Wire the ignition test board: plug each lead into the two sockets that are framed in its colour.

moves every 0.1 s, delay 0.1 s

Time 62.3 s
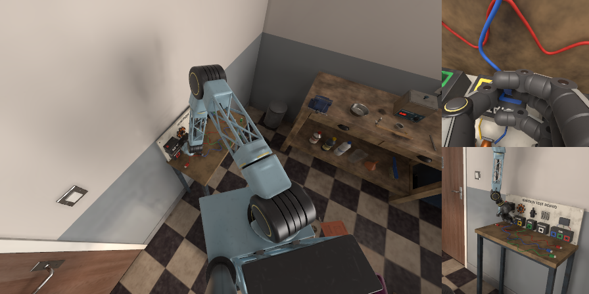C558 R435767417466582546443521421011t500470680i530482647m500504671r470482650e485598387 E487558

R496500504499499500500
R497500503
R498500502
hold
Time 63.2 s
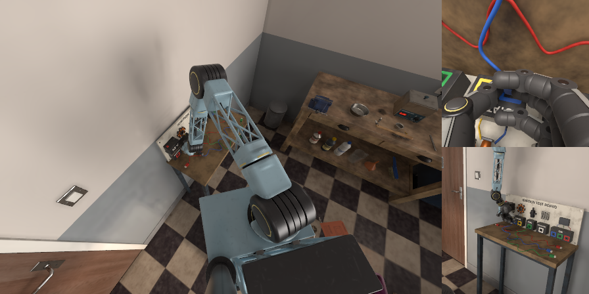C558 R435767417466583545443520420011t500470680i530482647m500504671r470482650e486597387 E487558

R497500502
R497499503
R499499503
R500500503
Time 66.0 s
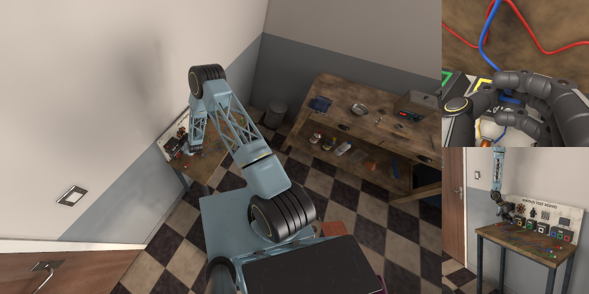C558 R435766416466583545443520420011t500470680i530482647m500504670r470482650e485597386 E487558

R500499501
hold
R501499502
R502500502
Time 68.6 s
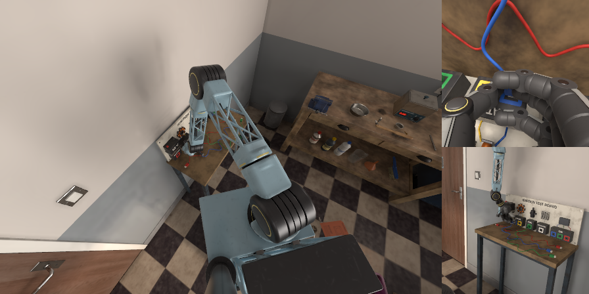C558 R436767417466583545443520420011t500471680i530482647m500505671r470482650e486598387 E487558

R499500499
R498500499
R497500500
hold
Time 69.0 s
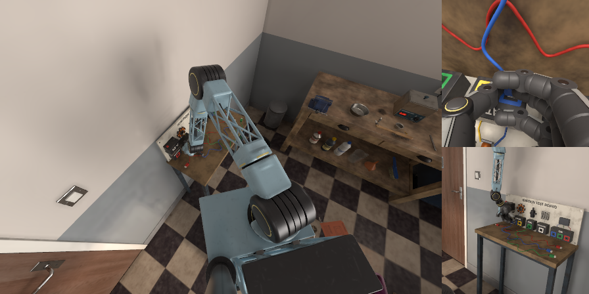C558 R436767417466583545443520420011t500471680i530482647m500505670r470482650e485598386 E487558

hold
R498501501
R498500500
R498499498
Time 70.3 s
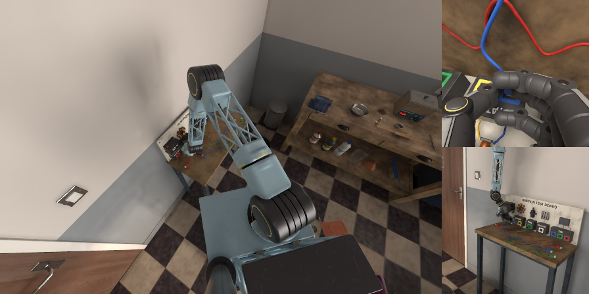C558 R435767416466583545443520421011t500471680i530482647m500505670r470482650e484597386 E487558

R498498498
hold
hold
R499499498
R499499499
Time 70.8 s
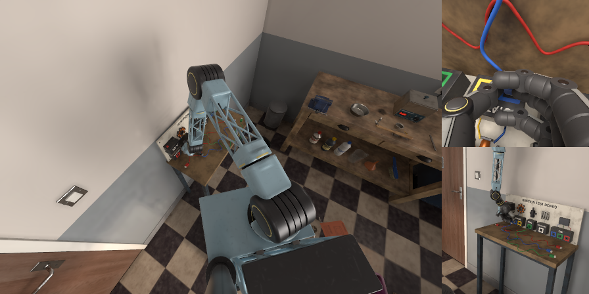C558 R435767416466583545443520421011t500471680i530482647m500505670r470482650e484597386 E487558

R498500500
R497500500
R497500500
hold
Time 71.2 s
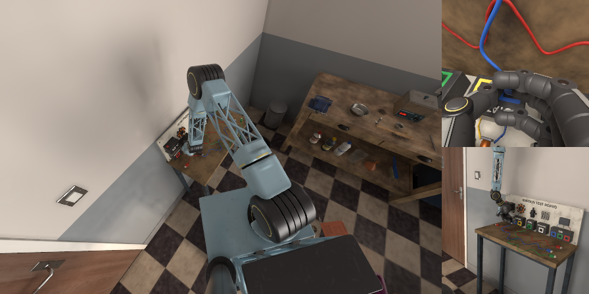C558 R435767416467583545443520420011t500471680i530482647m500505670r470482650e484597386 E487558

R497499499
R498498499
R499499500
R498500501
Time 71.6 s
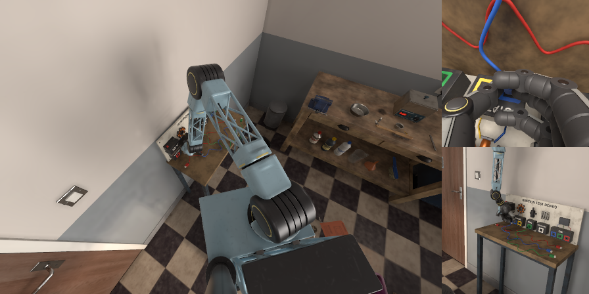C558 R435766416467583545443520420011t500471680i530482647m500505671r470482650e484596385 E487558

hold
R497500501
R496500501
hold
R496499501
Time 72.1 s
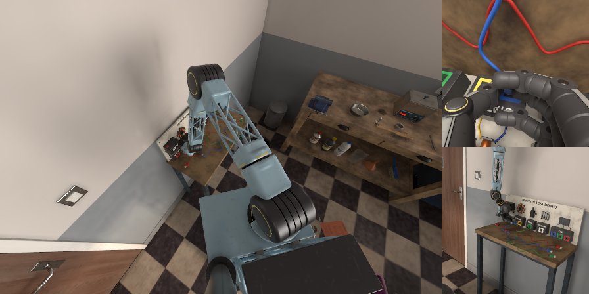C558 R435766417467583545443520420011t500471680i530482647m500505670r470482650e484597386 E487558

R495500501500499499500
R495500502
R495500502499500499500
R495500502
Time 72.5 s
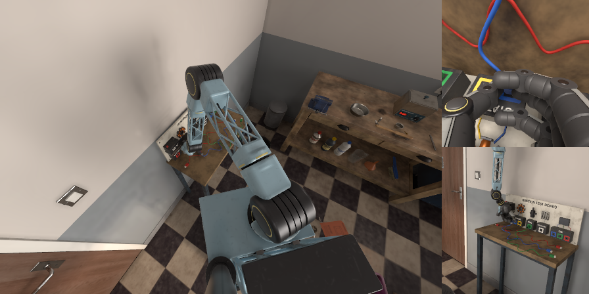C558 R435766417467583545444521420011t500470680i530482647m500504670r470482650e482596385 E487558

R495500502499500500500
R495500502500500500500
R496500502500501500500
R496500502500501499500
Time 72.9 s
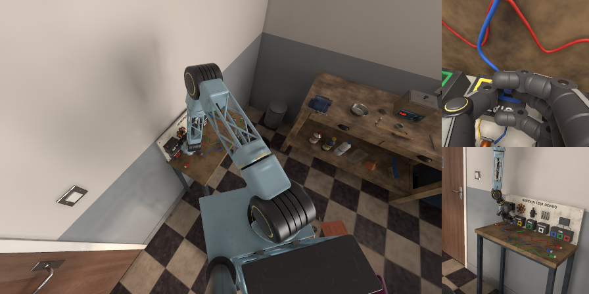C558 R434766417469584544443520420011t500470680i530482647m500504670r470482650e482595384 E487558

hold
hold
hold
hold
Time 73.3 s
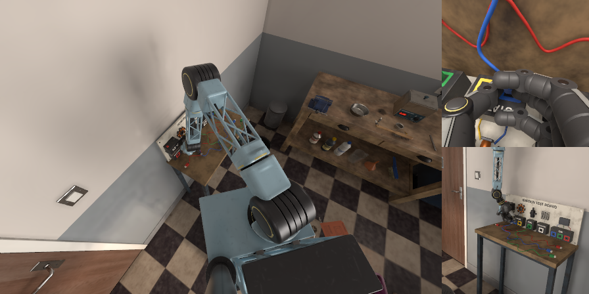C558 R434766417470585544442521421011t500470680i530482647m500505670r470482650e480595383 E487558

Rt500487499i500501504m500511506r500498493
Rt500481498m500516507
Rt500482497m500519507r500498493
R498500501499500500500t500488498m500511504r500498494
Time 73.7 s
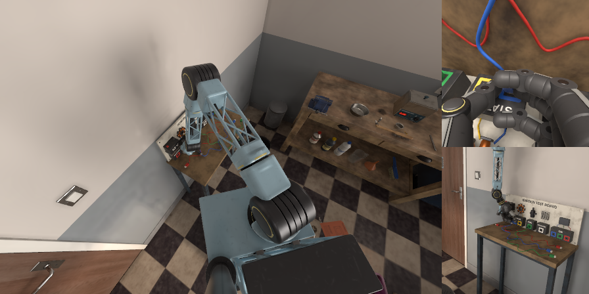C558 R434766417470584544442521421024t500463679i530483650m500511674r470481645e480595383 E487558

Rt500500501m500498499r500498496
Rt500505501m500493498r500499500
Rt500507501m500492497r500500505
Rm500495499r500501506
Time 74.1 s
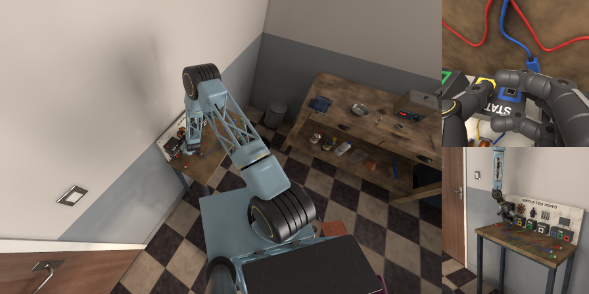C558 R434766417469585544443520420039t500455679i530483651m500517676r470479640e481595383 E487558

Rr500502506
Rr500504507
R499500501r500505507
Rr500505506
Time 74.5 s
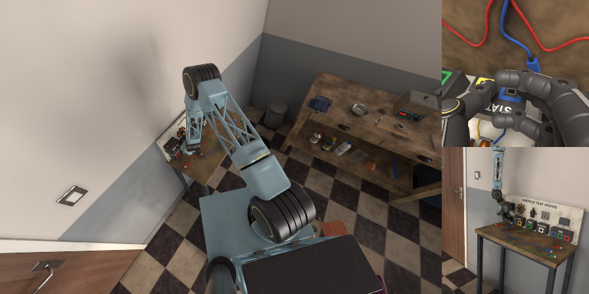C558 R434766417469584544443520421030t500459679i530483651m500513675r470480647e481595383 E487558

R500500500500500500500r500505502
R502501499499499501500r500504499
R504502498497498503500r500503497
R508503499494497506500r500500495e538505520
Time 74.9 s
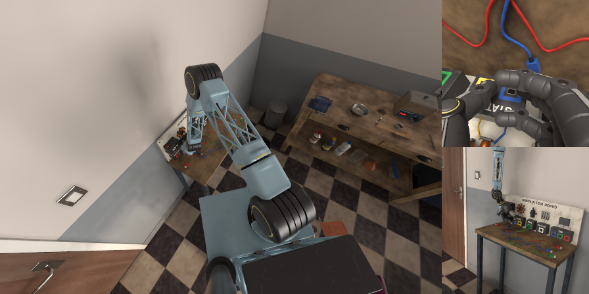C558 R435766417468584543443519420029t500459679i530483651m500512675r470484648e483595384 E487558

R511503500492495509500t500505499m500500501r500497496e554508526
R512504502492494510500t500507498m500500502r500497499e564513528
R510503503492494509500t500508497m500500502e567518526
R507502503494495507500t500506498m500500502r500498501e552515518
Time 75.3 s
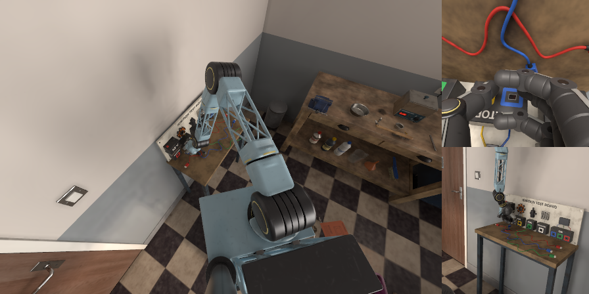C558 R438768417456584532447505415026t500464678i530483651m500513677r470482644e500599393 E487558

Re528509509
hold
hold
hold
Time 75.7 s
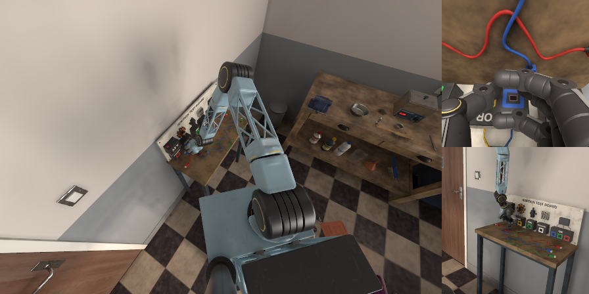C558 R439768417452583528450500413022t500468676i530483651m500513678r470480645e513602398 E487558

hold
hold
hold
R501500500
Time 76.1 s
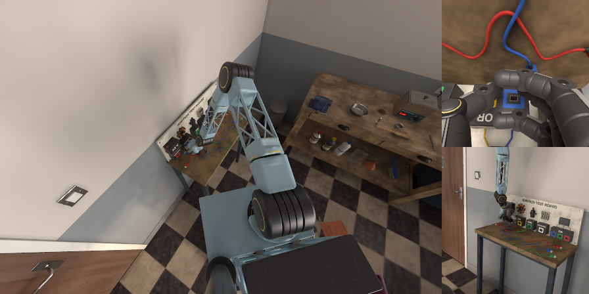C558 R439768417451583527450499413021t500468676i530483651m500513678r470480645e513603398 E487558

hold
hold
hold
R499498497501500500500
R499496494502499500500
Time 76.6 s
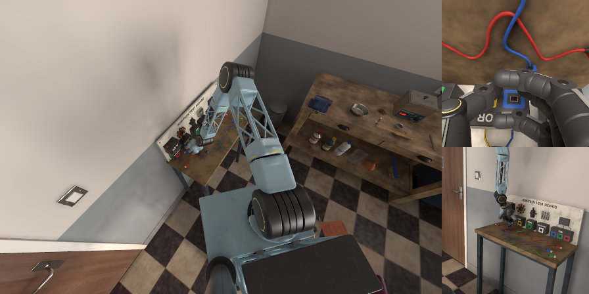C558 R440768417451583527450499413021t500468676i530483651m500513678r470480645e514603398 E487558

R498492489504498499500
R497490485506497497500
R492489481509496496500
R488490479512494495500
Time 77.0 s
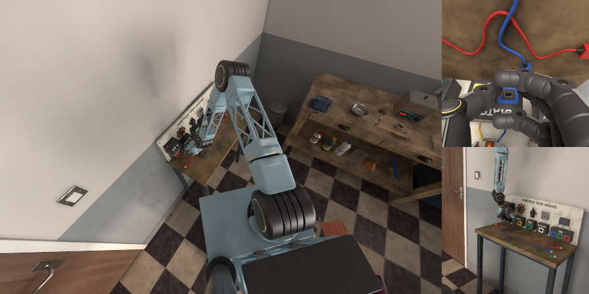C558 R439766413452582530452504412021t500468676i530483651m500513678r470480645e507599395 E487558

R486491482514493495500e450490478
R486493486514494495500e453495478
R490496490511495496500
R492497493507497497500
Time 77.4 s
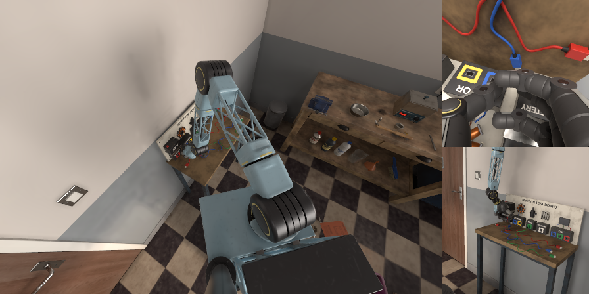C558 R434762407454579541461523411021t500468676i530483651m500513678r470480645e489594388 E487558

R497499498504499498500
hold
R500500500
hold
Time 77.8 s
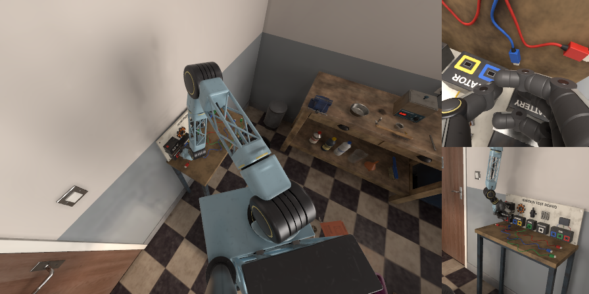C558 R432761405455577545464530412021t500468676i530483651m500513678r470480645e482594384 E487558

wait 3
R500500500
hold
hold
Rt500477499i500492489m500487493r500509510
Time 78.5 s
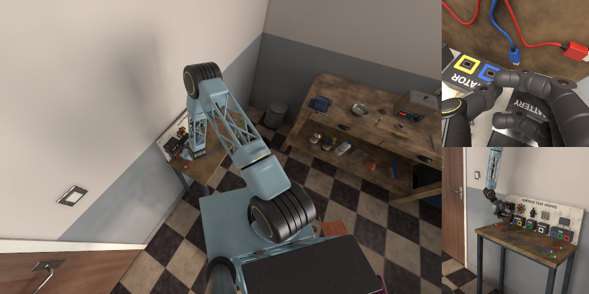C558 R432761405455577545464530412021t500468676i530483651m500513678r470480645e482594384 E487558

hold
Ri500493490m500488494r500509510
Rt500490500i500497492m500492494r500506508
Rt500496500i500499493r500504506
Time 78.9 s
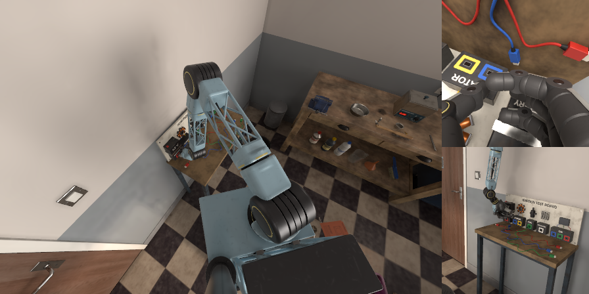C558 R432761405455577545464530412029t500448676i530476641m500500671r470489655e482594384 E487558

Ri500499493r500504506
Ri500500494r500504506
Ri500500493r500504505
Ri500500493r500504505
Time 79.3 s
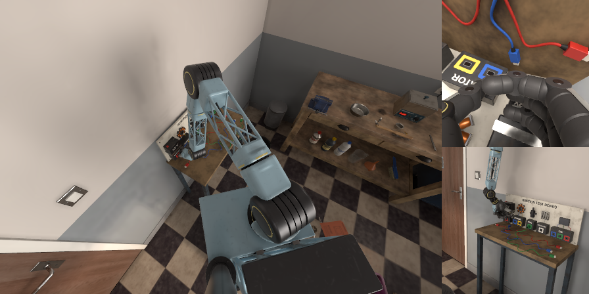C558 R432761405455577545464530412027t500446676i530475632m500496668r470494663e482594384 E487558

Ri500500495r500503505
hold
Rr500501502
R500501500
R499505500
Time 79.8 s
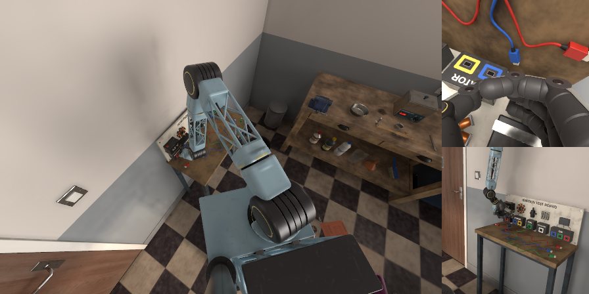C558 R432761405455577545464530412027t500446676i530475626m500496668r470498669e482594384 E487558

R499512501
R499522502500499500500
R500529503
R500531503e502531507
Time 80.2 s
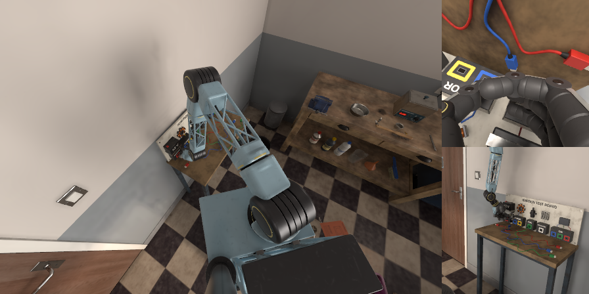C558 R431768406455577544465530411027t500446676i530475626m500496668r470498669e481599384 E487558

R500528501e501529505
R500522500
R500515500
R500509500
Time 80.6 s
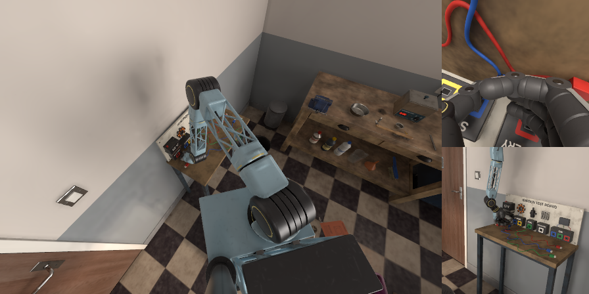C558 R431778406455577544465530411027t500446676i530475626m500496668r470498669e480610386 E487558

R501505500
hold
hold
Ri500500499
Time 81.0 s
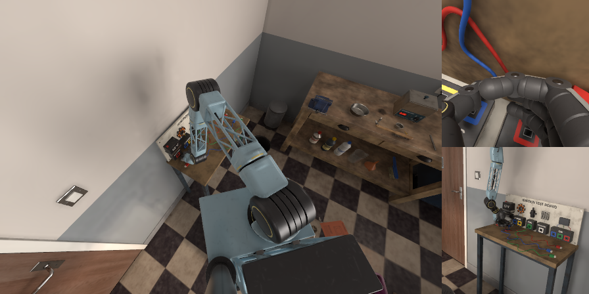C558 R431780406455577544465530411027t500446676i530475626m500496668r470498669e480613386 E487558

Ri500501499
Rt500512500
Rt500523502
Ri500501501
Rt500521501i500500502
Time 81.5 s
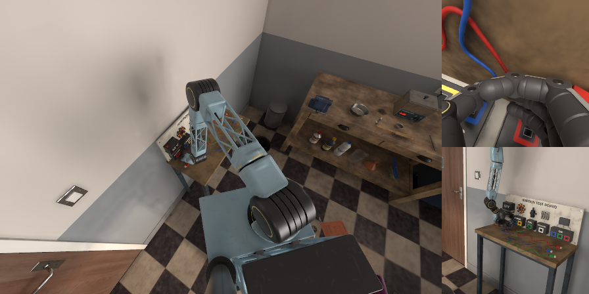C558 R431780406455577544465530411019t500454676i530475624m500496668r470498669e480612386 E487558

Rt500523499m500499499
Rt500525497m500496498
Ri500499499m500492495
Rm500485491
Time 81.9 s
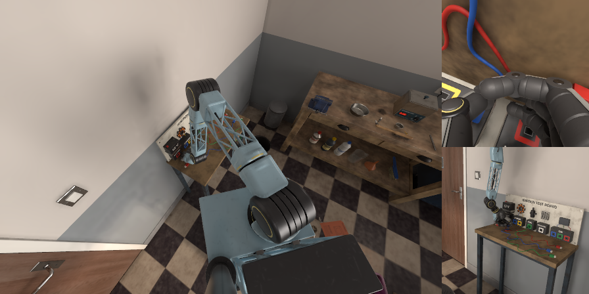C558 R431779407454577545465530412012t500467679i530476626m500503670r470498669e480612386 E487558

R500504499
Rm500483490
hold
hold
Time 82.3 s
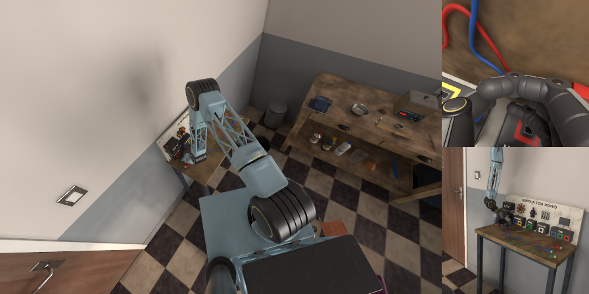C558 R431779407454577545465530412011t500469680i530475625m500504670r470498669e480612386 E487558

hold
hold
R500501499
R501498499
R503490499499501500500
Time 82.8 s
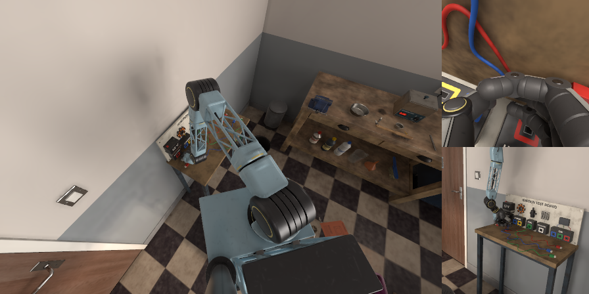C558 R431779406454577545465530411011t500469680i530475625m500504670r470498669e480612386 E487558

R507481498499502500500
R515473498499506501500e510474502
R523471499498510501500e514471503
R529473502497515501500e516472503
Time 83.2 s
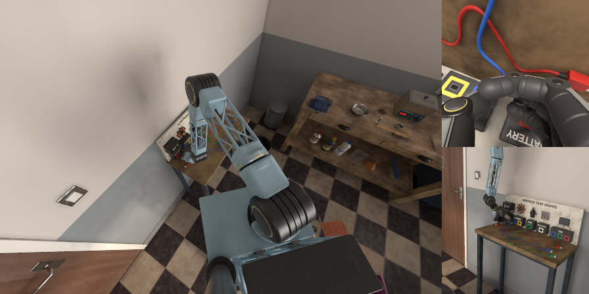C558 R434772405456578545461529412011t500470680i530475625m500505671r470498669e482605386 E487558

R530478505496518501500e514476502
R520489508496517502500e508486501
R507498512497514501500e500496499
R494508512498509500500
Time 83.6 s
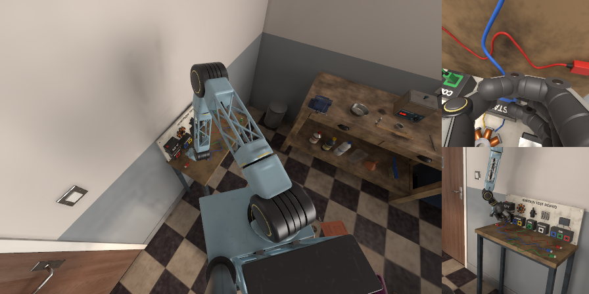C558 R445763408465579550442524422011t500470680i530475625m500505671r470498669e487596387 E487558

R486510512499505500500
R486509508
R491506506500501500500
R496503503
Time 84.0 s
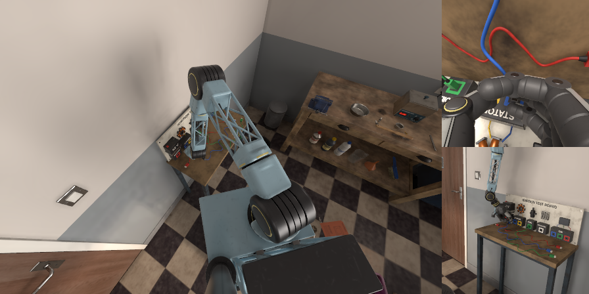C558 R442767412469580551435522427011t500470680i530475625m500505671r470498669e484598386 E487558

hold
hold
hold
Ri500506511m500485493r500489491
Rm500485492
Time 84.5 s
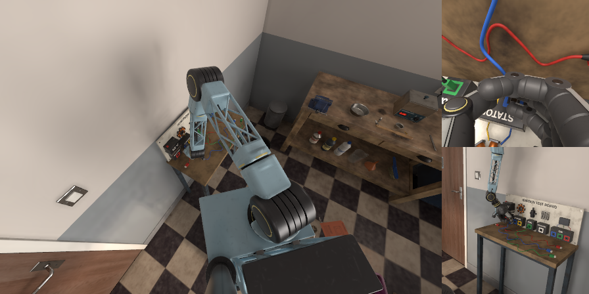C558 R440768413469580552435522427011t500470680i530475625m500505671r470498669e483599386 E487558

Ri500505511m500484491r500490492
Ri500503508m500483490r500494493
Ri500502507r500496494
Ri500501507r500497494
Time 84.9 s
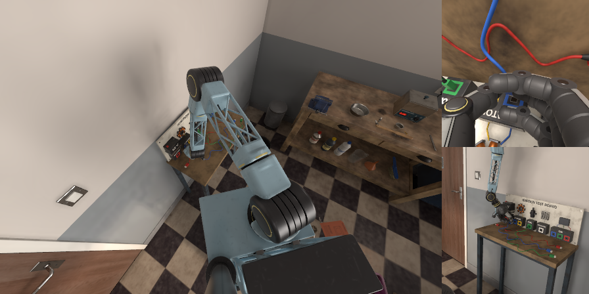C558 R440768413469580552435522427011t500471680i530480639m500505671r470486658e483599386 E487558

Ri500501506r500497494
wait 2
Ri500502506r500498494
Rr500498494
hold
